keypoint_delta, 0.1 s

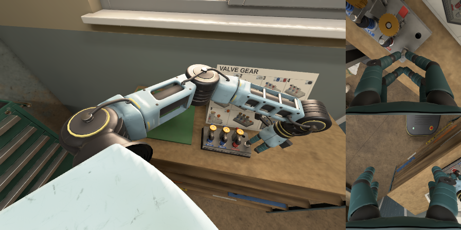R 415 260 -77, 0 100 0, -63 0 78, 112, tips 19 -66 131, 19 66 131, -19 66 131, -19 -66 131. L 334 479 239, -14 98 11, 86 6 51, 5, tips 19 10 130, 19 -11 131, -19 -6 129, -19 6 129. Base. Head 51 50. Camera 564, 0 77 64, 100 0 0

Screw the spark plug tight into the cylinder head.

R500500500500500500500500500 L490499498497501485501498514t499493498i500515493m500509496r500490496 B500500500
